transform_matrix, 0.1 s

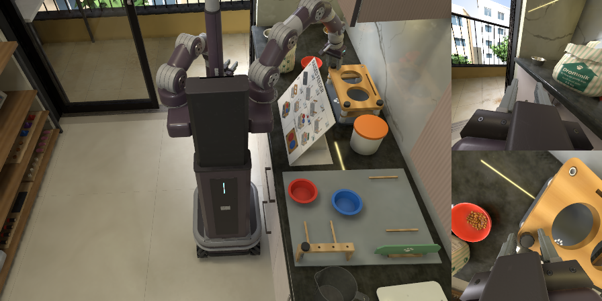R 364 -588 131, 6 -16 -99, -73 -68 7, 46. L 529 -78 52, 88 -48 0, -48 -88 0, 36. Base. Camera -1107 -26 1260, 64 1 -77, -4 -100 -4
right matrix: 0.685 -0.726 0.057 0.364 -0.713 -0.684 -0.155 -0.588 0.152 0.066 -0.986 0.131; gripper: 0.046
left matrix: 0.000 -0.483 0.876 0.529 -0.005 -0.876 -0.483 -0.078 1.000 -0.005 -0.003 0.052; gripper: 0.036
base: 0.000 0.000 0.000

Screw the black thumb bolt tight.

right matrix: 0.909 -0.416 0.028 0.364 -0.413 -0.907 -0.080 -0.588 0.059 0.061 -0.996 0.130
left matrix: 0.000 -0.482 0.876 0.530 -0.005 -0.876 -0.482 -0.078 1.000 -0.005 -0.002 0.052
